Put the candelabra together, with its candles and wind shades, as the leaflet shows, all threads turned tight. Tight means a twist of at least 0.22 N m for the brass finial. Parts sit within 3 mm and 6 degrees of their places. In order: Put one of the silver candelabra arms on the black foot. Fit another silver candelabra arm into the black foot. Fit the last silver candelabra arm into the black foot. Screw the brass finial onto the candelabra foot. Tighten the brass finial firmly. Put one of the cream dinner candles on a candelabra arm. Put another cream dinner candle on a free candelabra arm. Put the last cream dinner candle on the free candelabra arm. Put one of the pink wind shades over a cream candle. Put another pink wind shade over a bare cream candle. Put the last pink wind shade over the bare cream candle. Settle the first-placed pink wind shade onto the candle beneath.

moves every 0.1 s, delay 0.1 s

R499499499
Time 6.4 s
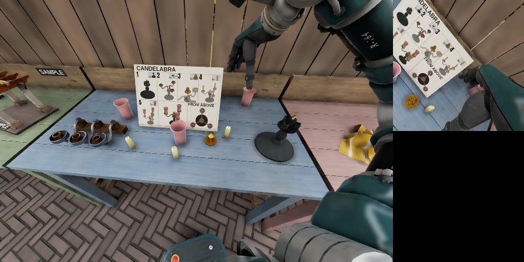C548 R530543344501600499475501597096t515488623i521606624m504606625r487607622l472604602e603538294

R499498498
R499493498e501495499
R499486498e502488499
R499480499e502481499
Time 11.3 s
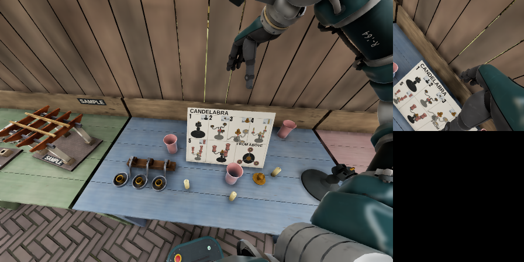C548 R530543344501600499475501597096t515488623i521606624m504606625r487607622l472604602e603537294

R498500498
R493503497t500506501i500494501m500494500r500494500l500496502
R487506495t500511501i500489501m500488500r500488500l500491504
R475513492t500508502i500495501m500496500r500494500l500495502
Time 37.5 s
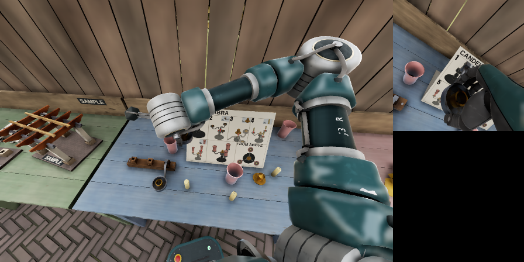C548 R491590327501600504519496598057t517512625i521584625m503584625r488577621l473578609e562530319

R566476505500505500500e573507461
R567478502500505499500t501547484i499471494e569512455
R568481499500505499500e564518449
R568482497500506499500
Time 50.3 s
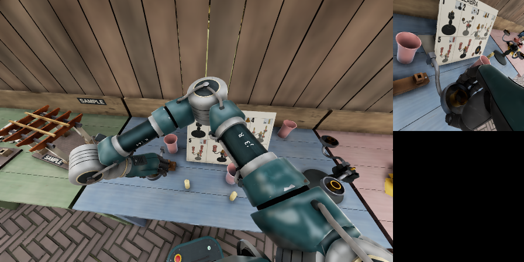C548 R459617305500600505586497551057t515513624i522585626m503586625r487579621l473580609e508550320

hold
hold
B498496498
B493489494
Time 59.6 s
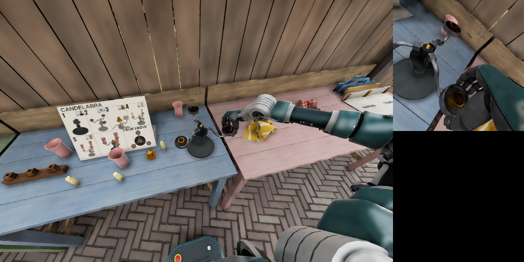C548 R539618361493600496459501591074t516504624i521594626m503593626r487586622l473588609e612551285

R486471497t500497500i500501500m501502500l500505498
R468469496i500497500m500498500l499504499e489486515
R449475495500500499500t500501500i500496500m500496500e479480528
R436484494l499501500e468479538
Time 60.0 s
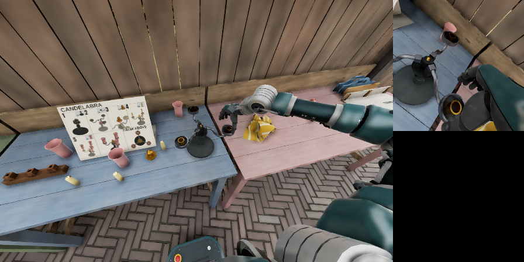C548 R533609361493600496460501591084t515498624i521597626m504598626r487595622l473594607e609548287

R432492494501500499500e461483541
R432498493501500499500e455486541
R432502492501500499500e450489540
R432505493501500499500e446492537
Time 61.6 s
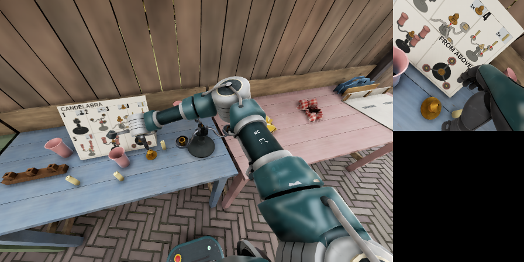C548 R435634352500600499460501592081t515499624i521595626m504595626r487595622l472594607e524554325

R502526500
R501513499
hold
hold
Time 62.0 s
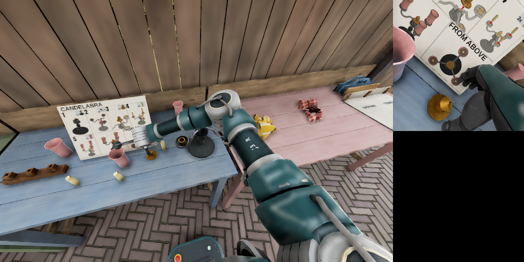C548 R434646352499600500460500592081t515499624i521595626m504595626r487595622l472594607e521562324

hold
R500500500
R500501500t500504500i500498500m500497500r500497500l500496501
R500505498500499499500t500510500i500492500m500492500r500491500l500491502
R500511497t500513500i500489500m500489500r500488500l500487501
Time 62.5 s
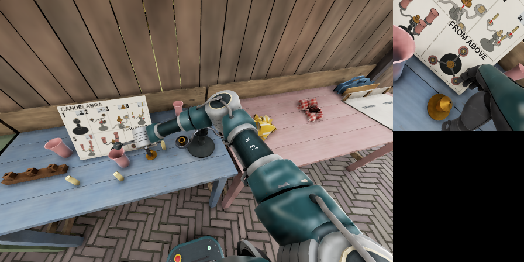C548 R434646352499600500460500592080t515500624i521594626m504594626r487595622l472593608e521562324

R500520497t499512500i500490500m500488500r500488500l500491500
R500525498t499510500i500490500m500489500r500494500
R500522499500500500500t500505500i500498500m500498499r500496500l500501499
R500515498t502521496i500489498m500495498r500496500l500500499
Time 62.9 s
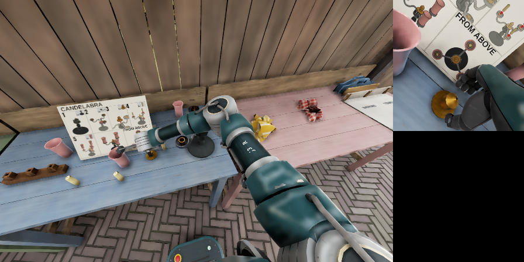C548 R434655351500600500459500591049t515515624i521580626m504579626r487581622l473579610e519568323

Rt500501500i500497500m500498500
Rt501510498i500492499m500494499
Rt499491502i500502501m500500501
R500500500
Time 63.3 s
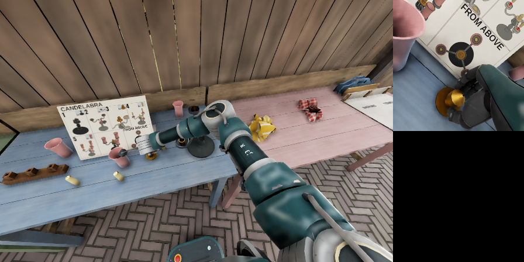C548 R434657351500600500459500591034t516525623i521573625m504575625r487577622l473579609e519569323

Rt499498501i500498500m500498501r500497500l500495501
R500499499t500509500i500490500m500491500r500491500l500489501
Rt500513500i500487500m500488500r500488500l500487500
R499498499t500503500i500497500m500497500r500493500l500494500
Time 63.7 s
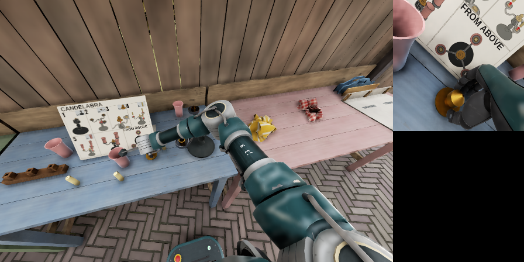C548 R435657351500600500459500591035t515522625i521571625m504572626r487574622l473574610e519569323

R499498499t501505498i500498498m500502499r500497500
R499498498t501512496i500495498m500502499
R500496499t502517495i500492498m500498499
R500492499i500490498
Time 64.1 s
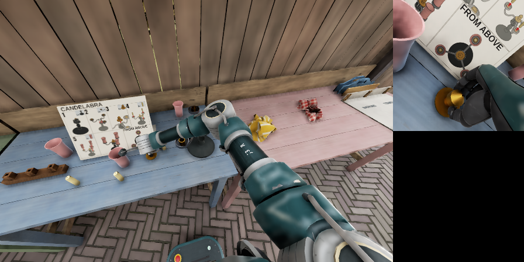C548 R434657351500600500459500591027t515527624i521570625m504569625r487566622l473568609e519569323

R501485499t502514496i499486497m500496499r500497500l500498500
R502473499i499485496m500496499
R506460501t502514496l500498500
R515449503t502515496
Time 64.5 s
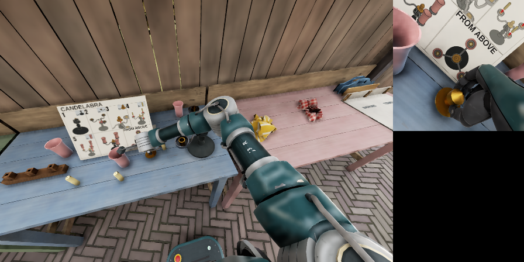C548 R435651351500600500459500591024t515529623i521570626m504567624r487564622l473566610e521565323

R524444504500499500500
R534445506
R540449508499498500500
R546454510
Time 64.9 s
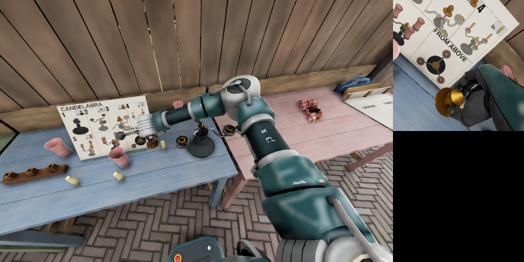C548 R444629353500600500458500591024t515529624i521569626m504566624r487563622l473565610e533550326

R549459511e551473493
R552464511500499500500e553476489
R555468512500498500500
R558473512500498499500
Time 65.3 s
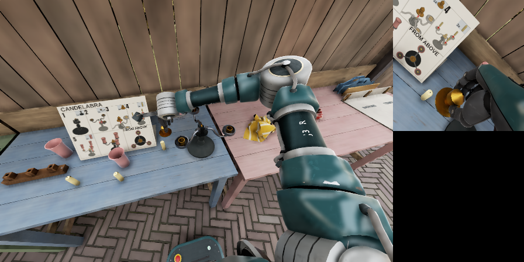C548 R464613359500600500457500590024t514528624i521569625m504566624r487563622l473565610e555539323

R560478513500498499500
R560485513
R559492513500498500500
R551502511e537507479
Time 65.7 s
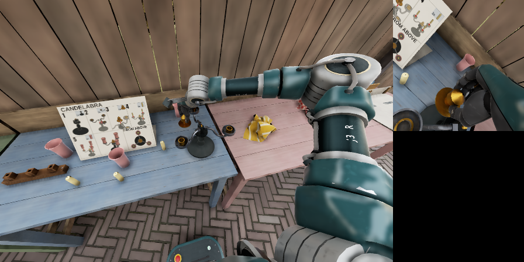C548 R489604365500600500454500589024t514528624i521569625m504566624r487563622l473565610e577536315

R538511508
R520514504
R507513501
R501507499
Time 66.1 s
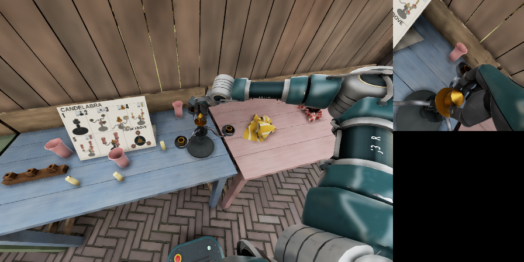C548 R505607369500600500453500588024t514528624i521569625m504566624r487563622l472565610e589539308

hold
hold
Rt504515496
R500501498502500501500
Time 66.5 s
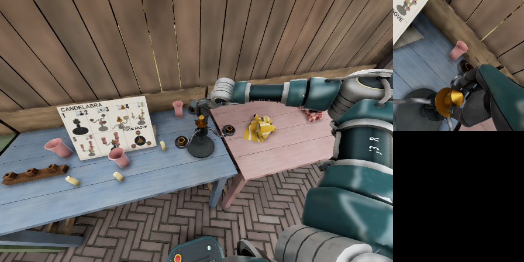C548 R506609369500600500453500588024t514528624i521569625m504566624r487563622l472565610e589540308

R501503497504500502500
R501504497503500502500
R500504498
R498505498
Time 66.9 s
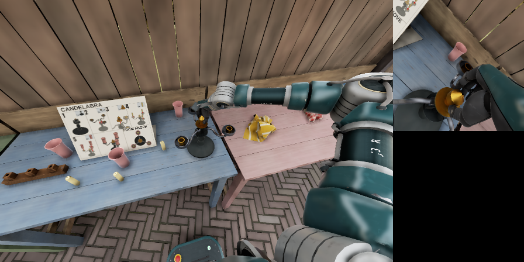C548 R507610369498600503453496588024t516528624i521569625m504566624r487563622l472565610e591542307

R498505498
R499504498
hold
R499500498
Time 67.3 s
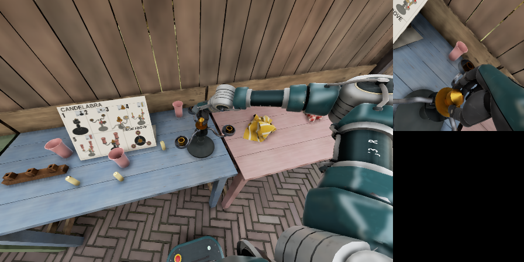C548 R506612369498600503453496588024t516529624i521570626m504566624r487563622l472565610e591543307

Rt501515496
hold
R499500498500509500500
R499500497500528500500
R499500497500544500500
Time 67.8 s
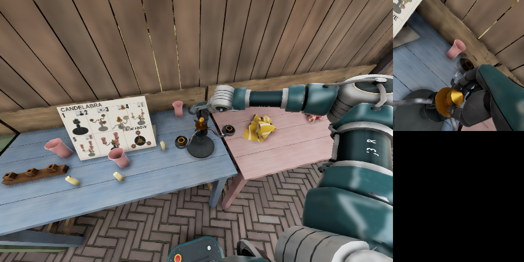C548 R506612368498600503468496595024t515529624i521570626m504566624r487563622l472565610e589543309

R498500498500553500500
R498500498500556500500
R498500498500557500500
R498500499499557499500
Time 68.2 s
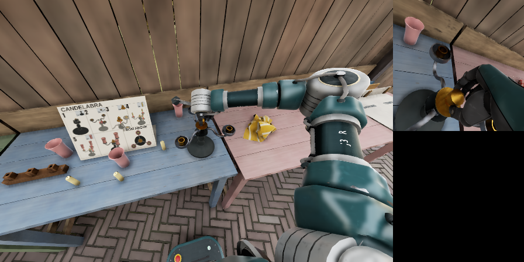C548 R506612368500600504544496590024t514529624i521569625m504566624r487563622l472565610e572543319

R498500499499557499500
R498501499499557499500e450500513
R499501499500556500500t505515496m500497499e448485508
R499501499500556500500e450483504
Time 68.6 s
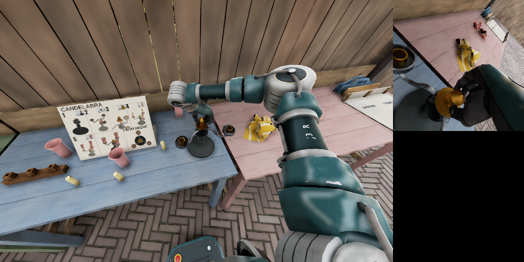C548 R506612368503600502592496539024t514529624i521569625m504566624r487563622l472565610e557545324

R499501500500557500500e455496503
R499500501500557500500e461510504
R500500501500557500500
R500501501500550500500
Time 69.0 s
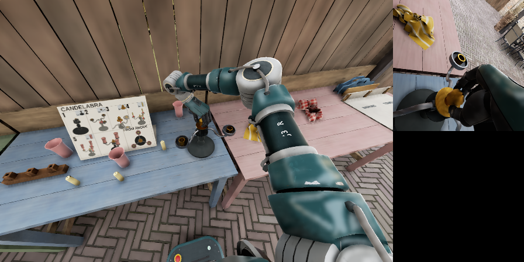C548 R505612368504600499587496452024t515528624i521569625m504566624r487563622l472565610e537544325

R501501500500530500500
hold
hold
R501500500500522500500e488501499
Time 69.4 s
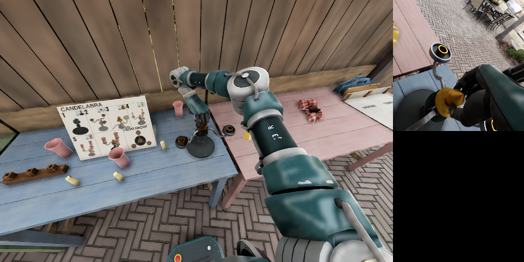C548 R505612368504600497572496430024t514528624i521569625m504566624r487563622l472565610e534547325

R500500500500545500500e484505500
R500500501500556500500
R502500501500556501500e513511503
R503500501500557501500
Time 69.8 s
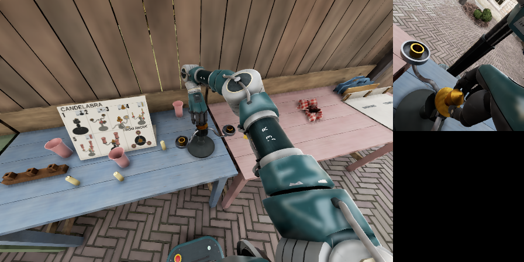C548 R505612369502600495519495402024t515528624i521569625m504565624r487563622l472565610e532548325

R503500500500557500500
R503500500500557501500
R503500500501557501500
R503500499501557500500e565483482
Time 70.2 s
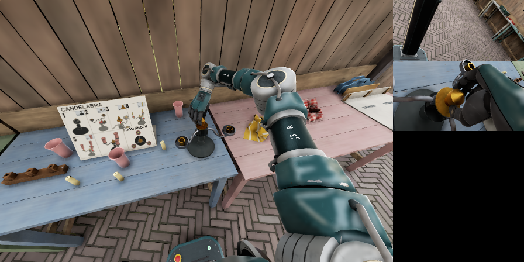C548 R506612370498600496435495424024t515529624i521570625m504566624r487563622l472565610e557545324

R503500498500557500500e563487477
R503500498500557501500
R503500498501556501500e552490472
R502499497502553501500
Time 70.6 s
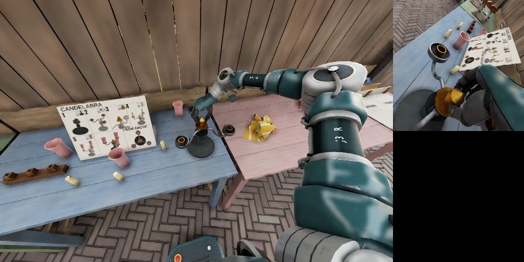C548 R506612369496600497401496485024t515529624i521570625m504566624r487563622l472565610e575540316

R501499497502549501500
R500499497501536501500
R500499498501517501500
hold
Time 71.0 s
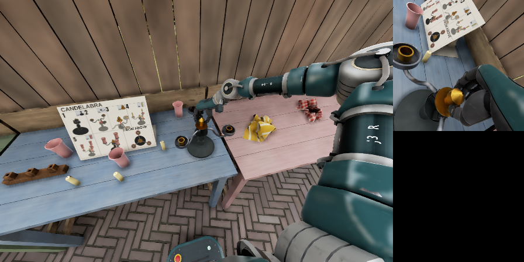C548 R507613369495600501410495544024t515529624i521570626m504566624r487563622l472565610e584529309

hold
R499499498t503513496
R499499498501495499500t501506499i499493499m500499500
R499499498500488499500t499500500i500501500m500501500e508523503
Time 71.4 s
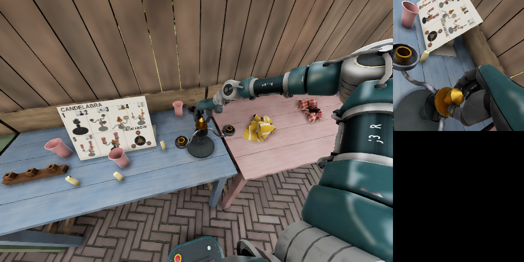C548 R507613369495600501410495544024t516529624i521570626m504566624r487563622l472565610e584528308

R500500499500473498500t500499500r500501500l500501500
R501500499500459498500t500499500i500502500m500502500r500502500l500502500
R499500498500449498500t500498500i500501500m500502500r500503500l500503500
R497500496501443498500t500496500i500501500m500503500r500504500l500504500
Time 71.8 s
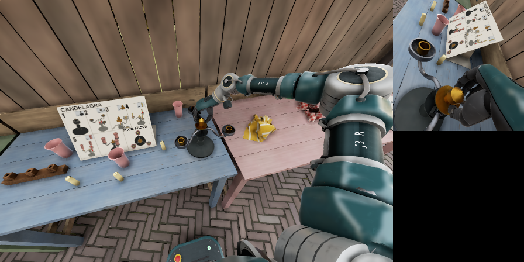C548 R507613369497600500400497502029t516528624i521575626m504568625r487565622l472567610e584539311

R497500496501440498500t500493500i500502499m500506500r500510500l500510500
R498499497501439498500t499494500m501506500
R498499497501439498500i500500499e434509521
R498500498501439498500i500498500m500500501
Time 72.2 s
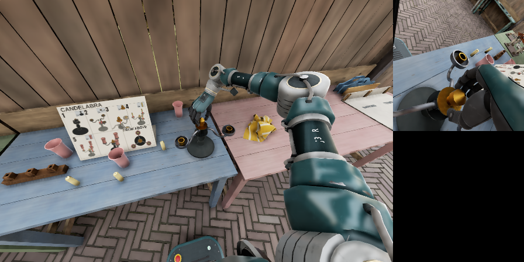C548 R506613369499600500433499426039t515521624i521576625m504575625r487574622l472576610e565547321

R498499498501439499500t500499500
R498499498501439499500e446502505
R499498498501440498500
R499498498501440498500
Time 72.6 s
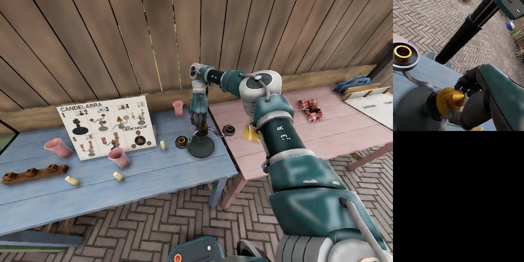C548 R506613369498600499513500401039t515520624i521574625m504574626r487575622l472577610e543549326

R499498498501439498500
R499498499501439499500e495478497
R499498499501439499500
R499499498501439499500
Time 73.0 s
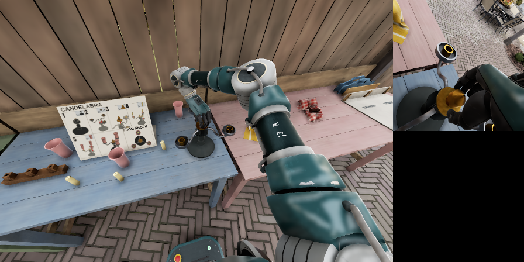C548 R505613369500600500589500455039t515520624i521574625m504574626r487575622l472577610e538539324

R500499498501440499500
R500499498500440500500
R499499498500440500500
R499499497500440500500
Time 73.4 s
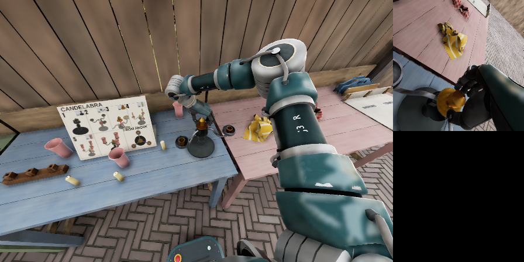C548 R506613369500600500596500529039t515520624i521574625m504574626r487575622l472577610e545532323

R500499497500440500500e551502490
R500499498501440500500
R501500498501440500500e558515484
R500499498501440500500
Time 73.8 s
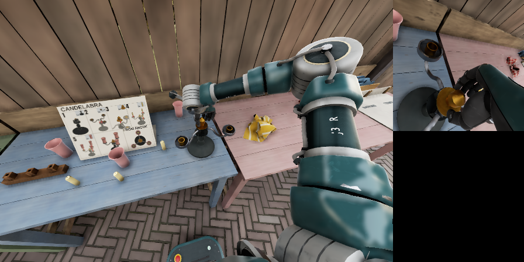C548 R506612368500600500539500592039t515520624i521574625m504574626r487575622l472577610e565530318

R501499499501445500500
R501499500501451501500
R500499499500457501500
R500499500501472501500
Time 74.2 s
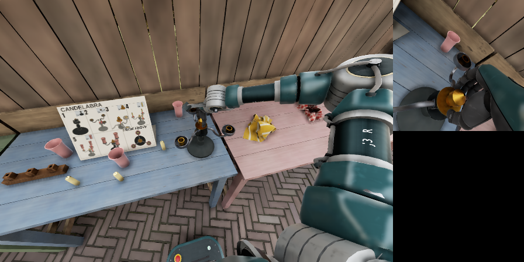C548 R506613368500600500464500593039t515520624i521574625m504574626r487575622l472577610e583535311

R500499501501488501500
hold
hold
hold
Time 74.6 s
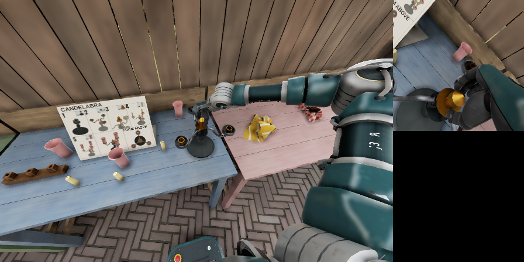C548 R506612369499600501448499586039t515520624i521574625m504574626r487575622l472577610e587536308

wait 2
R501500498
hold
R500500498
hold
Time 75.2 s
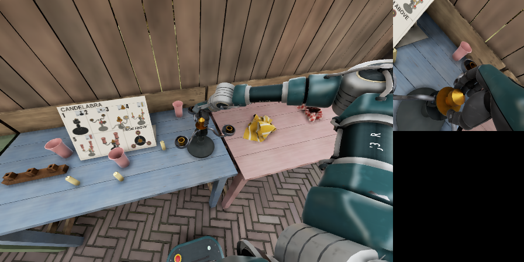C548 R506613368499600501448499586039t515520624i521574625m504574626r487575622l472577610e588536308

hold
R498499499499502499500t500504500i500496500m500495499r500495500l500497500
R498498499499505499500t500509500i500491500m500489499r500490500l500491500e498506503
R498498499499510499500t500511500i500489500m500489500r500488500l500489500
R499500498500517500500t500501500i500499500m500501500r500496500l500495500e498510504
R499500497500533500500t501504499i500498499m500502499e488514511
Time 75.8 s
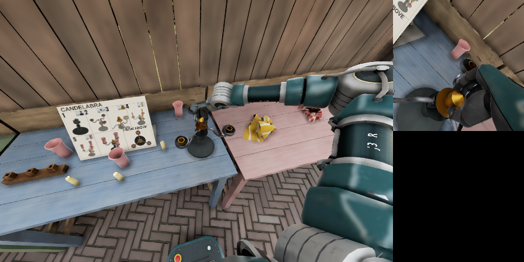C548 R506612369500600499455501589026t515526624i521569626m504567626r487566622l472569610e587537309

R499501498499549500500t502512496i499495498m501499498
R498500499499558500500t501515495i499492497
R498500500500560499500t501509497i499493498
R498499500500560499500t502514497i500489498m500495499r500497500l500497500e448499522
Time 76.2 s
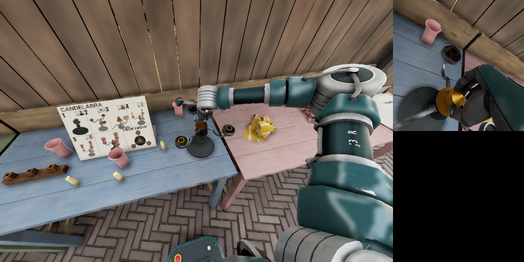C548 R505613368499600499525501597025t515529623i521570625m504568625r487566622l472568610e573540318

R499499500500560499500t502515496m500494499e447497518
R499499500500560500500m500495499
R499500499499561500500t503516496e454506511
R499500499499561500500e455504508
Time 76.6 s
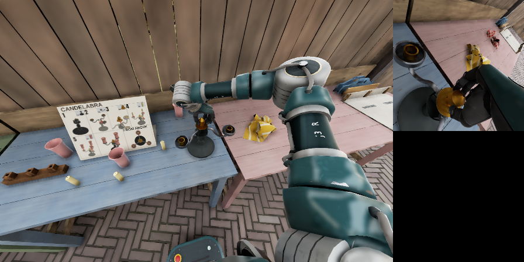C548 R506612369499600500584501554025t514528624i522569625m504567625r487563622l472566610e558540323

R499500499499560500500e458502505
R500500499500559500500e464506504
R500500499500559500500
R500500499500560500500
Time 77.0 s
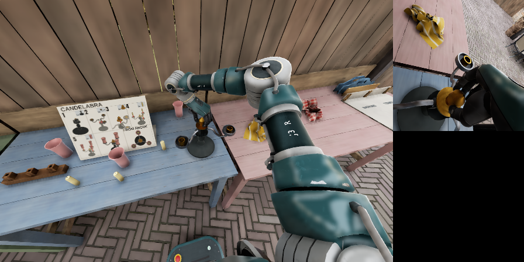C548 R505612369499600500592501461025t515528624i522569625m504567625r487563622l472565610e540543325

R501500499500560500500
R501500498500560500500
R501500498500559500500
R501500498501559501500e527506500
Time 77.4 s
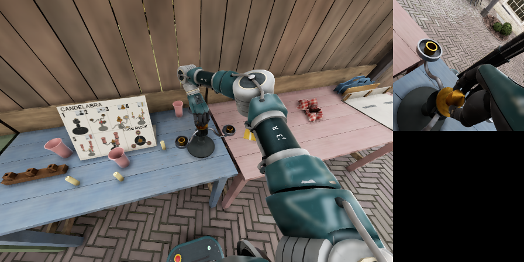C548 R506612369500600500540500409025t515528624i522569625m504567625r487563622l472565610e539549326

R502500498501560501500t504516495l500499500
R502500497500560501500
R501500497500560501500
R501500497501560500500
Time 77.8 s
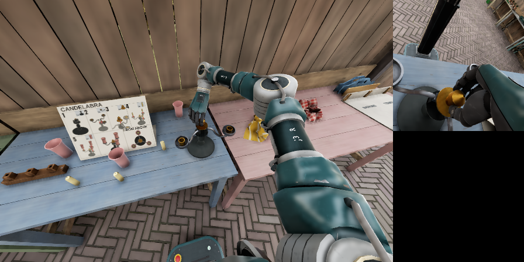C548 R506613369500600500449500414025t514528624i522569625m504567625r487563622l472565610e561550323

R501500497501560500500
R501500497501560501500
R501500497501558501500
R500499497501552501500
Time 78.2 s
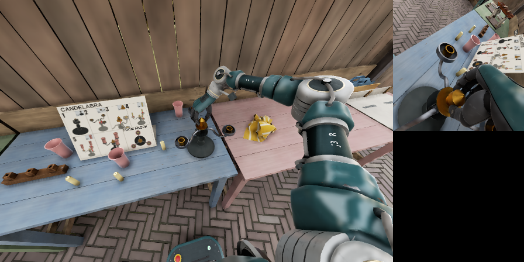C548 R506613369502600500401501483024t515529624i522569626m504567625r487563622l472564610e582546314

R499499497501544501500
R499499497501538501500
R499499497501523501500i498488497m500494498
hold
